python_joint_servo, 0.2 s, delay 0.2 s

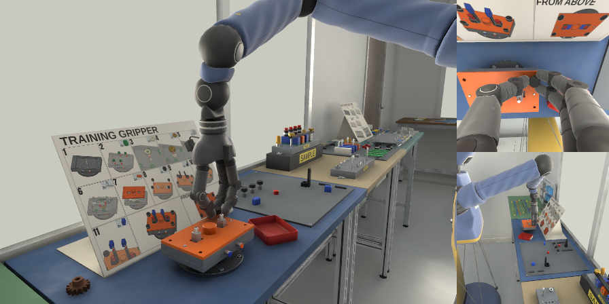R joints 115 7 -115 111 -63 15 -73, 622 111 79, 0 -3 -100, -7 -100 3, 10, tips 0 -17 176, 15 15 177, -15 15 177. Torso joints 663. Base. Camera 185 646 342, 59 -79 -19, -80 -60 -1
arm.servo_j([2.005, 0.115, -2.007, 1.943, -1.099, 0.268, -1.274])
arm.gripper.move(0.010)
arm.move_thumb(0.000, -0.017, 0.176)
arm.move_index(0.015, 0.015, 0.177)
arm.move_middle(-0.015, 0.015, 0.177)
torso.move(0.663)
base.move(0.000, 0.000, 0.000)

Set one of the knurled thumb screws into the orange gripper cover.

arm.servo_j([1.935, 0.155, -1.930, 1.923, -1.184, 0.258, -0.498])
arm.gripper.move(0.000)
arm.move_thumb(0.000, -0.004, 0.170)
arm.move_index(0.015, 0.005, 0.174)
arm.move_middle(-0.015, 0.006, 0.174)
